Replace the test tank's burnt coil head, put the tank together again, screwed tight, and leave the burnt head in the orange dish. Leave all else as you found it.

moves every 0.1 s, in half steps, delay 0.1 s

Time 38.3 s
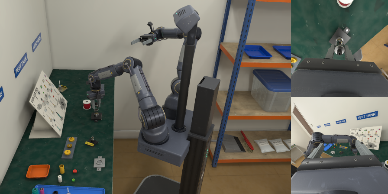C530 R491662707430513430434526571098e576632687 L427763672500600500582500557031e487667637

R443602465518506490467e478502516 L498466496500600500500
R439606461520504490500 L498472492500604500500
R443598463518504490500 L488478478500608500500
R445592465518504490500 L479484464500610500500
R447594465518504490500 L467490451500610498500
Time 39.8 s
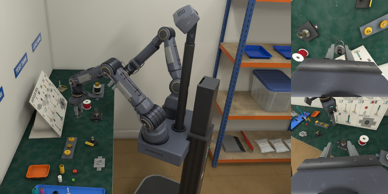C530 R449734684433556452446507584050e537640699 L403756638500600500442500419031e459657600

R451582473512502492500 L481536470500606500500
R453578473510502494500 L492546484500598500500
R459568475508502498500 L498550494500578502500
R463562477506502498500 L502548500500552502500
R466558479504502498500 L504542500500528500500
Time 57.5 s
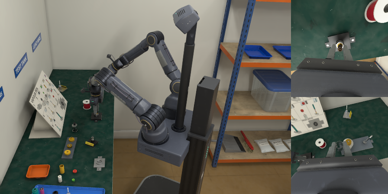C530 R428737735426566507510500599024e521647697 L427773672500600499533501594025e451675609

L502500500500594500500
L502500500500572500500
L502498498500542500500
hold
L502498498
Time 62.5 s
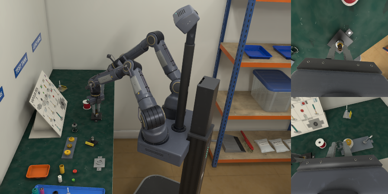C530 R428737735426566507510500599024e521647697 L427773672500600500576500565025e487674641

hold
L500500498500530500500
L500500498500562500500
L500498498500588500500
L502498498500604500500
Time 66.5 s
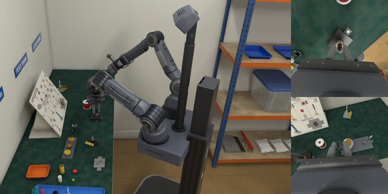C530 R428737735426566507510500599024e521647697 L427773672500600499582501557025e448678606

hold
hold
hold
hold
L500498498500494500500
L500498498500470500500
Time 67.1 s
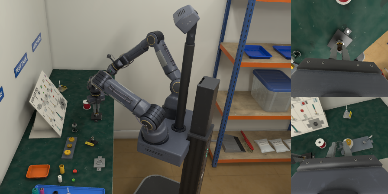C530 R428737735426566507510500599024e521647697 L427773672500600500582500557014e448678606

L500498498500440500500
L500498498500414500500
L498498498500398500500
L498498498500390502500
L498498496500388502500
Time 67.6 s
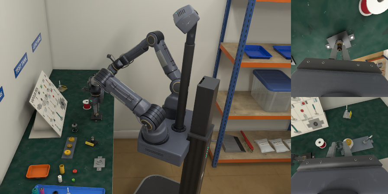C530 R428737735426566507510500599024e521647697 L427773672500600500532500595014e450676608

L498498496500386502500
L498498496500386500500
L498496496500386500500
L498496494500388502500e527486525
L498496494498390502500
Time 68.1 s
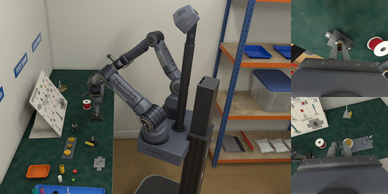C530 R428738735426566507510500599024e521647697 L427773672500600500439500579014e455672612

L498496494498386500500
L500496494500388500500
L500496494498388502500
L500496494498388500500
L500496494498388500500
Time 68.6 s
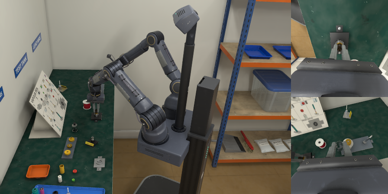C530 R428738735426566507510500599024e521647697 L427773673500600500400500492014e462669618

L500496494500388500500
L502494494500388500500
L502494494498390500500
L502494494498390500500
L502494494500388500500
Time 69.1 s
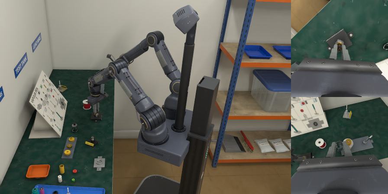C530 R428738735426566507510500599024e521647697 L427773672500600500450500413014e468667624

L502494494500386500500
L502494494500388500500
L502494496500386500500
L502494496500386500500
L502494496500388500500
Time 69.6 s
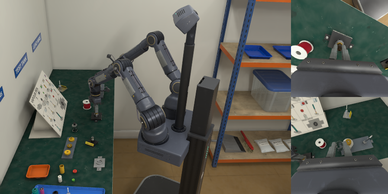C530 R428737735426566507510500599024e521647697 L427773672500600500545500411014e474668629

L502494496500388500500
L502494496500390500500e531514529
L502494496500388500500
L502494498500388500500
L500494498500390500500
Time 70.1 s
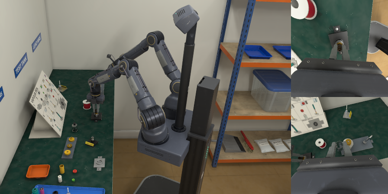C530 R428737735426566507510500599024e521647697 L427773672500600500599500489014e482670636

L500494498500392500500
L500494498500406502500
L500494498500428502500
L500496496500458500500
hold
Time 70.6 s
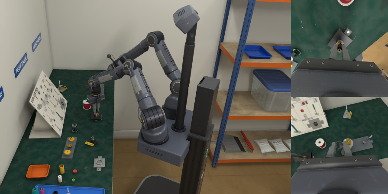C530 R428737735426566507510500599024e521647697 L427772672499600500577500563014e487673640

L500500496500498500500
L502500498
hold
hold
hold
L500486498
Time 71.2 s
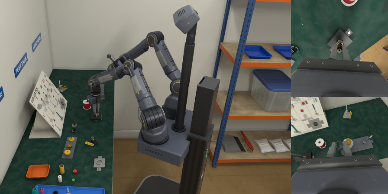C530 R428738735426566507510500599024e521647697 L427772672500600500576500565014e487674641

L500470498
L500446498500498500500
L502432496500496500500
L500416494500492500500
L498414484500490500500
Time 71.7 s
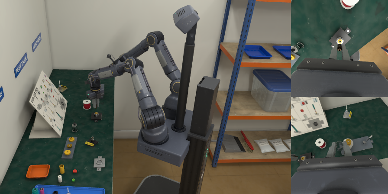C530 R428737735426566507510500599024e521647697 L427761672500600500575500567014e489669639

L485424458498486504500
L474440431498482506500
L464460409498478508500
L460476395498476510500
L460490391498474512500e498478480
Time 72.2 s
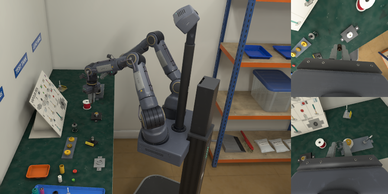C530 R428737735426566507510500599024e521647697 L421746657495600499563504577014e492658632

L460496391500472512500e492484482
L458500389500472512500
L457502387500472512500
L458502391500472510500
L457502389502472512500
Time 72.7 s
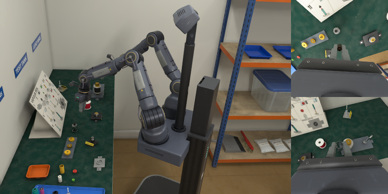C530 R428737735426566507510500599024e521647697 L410745629486599497542509590014e489653626

L458502389502472512500
L460502391502472512500
L458502389502472512500
L458502389504472512500
L460502391504472512500
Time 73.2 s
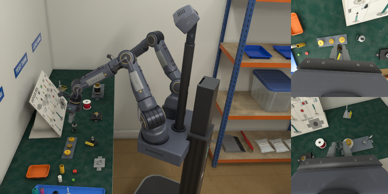C530 R428737735426566507510500599024e521647697 L399746601477597494517510598014e481651618

L458502389504472514500
L458502389506474514500
L460500393506474514500
L458500389506476514500
L458502391504478512500
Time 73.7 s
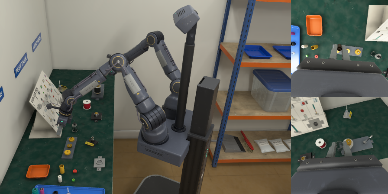C530 R428737735426566507510500599024e521647697 L388747573468594493492505600014e469651606

L458506393504482512500
L458510397502486512500
L454522397502490512500
L452536407500492510500
L454554425500496508500
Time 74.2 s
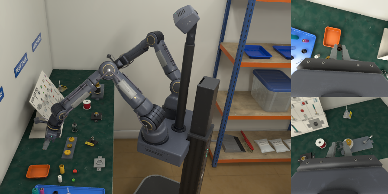C530 R428737735426566507510500599024e521647697 L376751546460591491479501598014e457655590

L459566447500498506500
L467564469
L478552486
L488532496
L496516500
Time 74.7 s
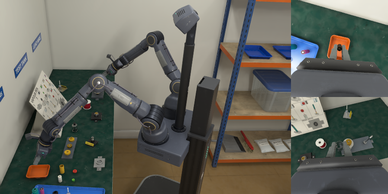C530 R428737735426566507510500599024e521647697 L367766536457590490477500597014e445668579

L500506502
hold
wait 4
L502496502
hold
hold
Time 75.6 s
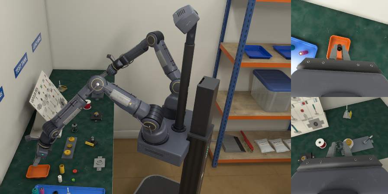C530 R428737735426566507510500599024e521647697 L366767536457590490477500597014e444669579

L504498502
hold
L502500500
L502510500
L504524500
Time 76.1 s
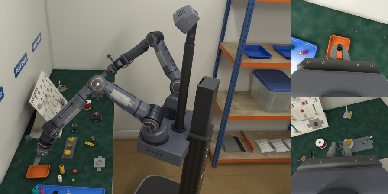C530 R428737735426566507510500599024e521647697 L366767536457590490477500597014e444669579

L506538498
L506544496
L506542500
L506532500
L504520500500500502500
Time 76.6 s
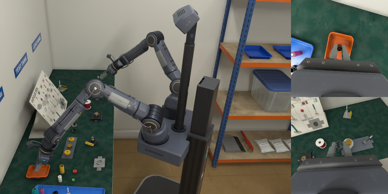C530 R428737735426566507510500599024e521647697 L367777536457590490477500597014e442674577

L504512500500500502516
hold
L502500500
hold
hold
